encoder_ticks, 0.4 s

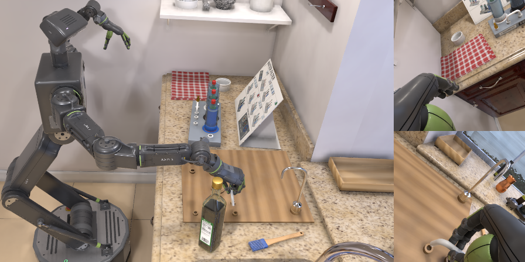R joints 88 66 -84 59 85 -48 4, 607 -566 98, 14 -2 -99, 97 -18 14, 5, tips 16 34 124, 24 54 125, 7 53 125, -10 41 57, -21 40 52. L joints 112 107 -62 131 103 -98 26, 260 403 251, 0 -1 -100, -100 0 0, 96, tips 15 12 123, 21 -106 124, 4 -106 125, -13 -107 122, -28 -104 102. Torso joints 420. Base. Camera 203 -1473 1022, 22 79 -57, 97 -22 7
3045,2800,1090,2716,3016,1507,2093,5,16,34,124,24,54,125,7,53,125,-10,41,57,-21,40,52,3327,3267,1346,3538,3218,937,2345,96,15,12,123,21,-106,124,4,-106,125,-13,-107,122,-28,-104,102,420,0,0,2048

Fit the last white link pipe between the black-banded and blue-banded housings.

3085,2901,1091,3046,2851,1405,2378,0,17,52,118,22,45,122,5,44,121,-11,43,56,-22,42,51,3326,3267,1346,3538,3218,937,2345,96,15,12,123,21,-106,124,4,-106,125,-13,-107,122,-28,-104,102,420,0,0,2048
